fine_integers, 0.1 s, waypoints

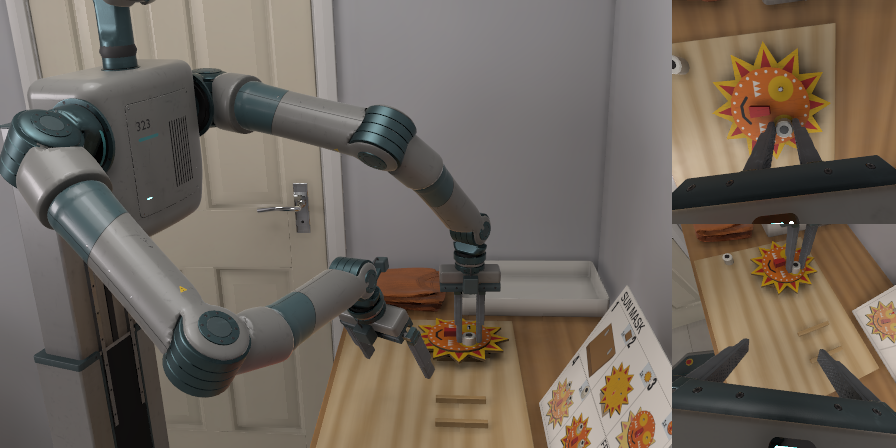R 532 110 126, 13 49 -86, 97 -25 0, 128. L 606 378 55, 0 0 -100, 95 30 0, 32. Base. Camera 968 -1095 861, -39 86 -33, 92 40 -5
53155,10997,12603,-21768,-16857,-5945,12775,60585,37769,5529,-18526,-25361,77,3157,0,0,0

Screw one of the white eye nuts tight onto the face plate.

53167,10985,12634,-21760,-16859,-5940,12775,60675,37811,5545,-19066,-24979,83,2197,51,-61,-2
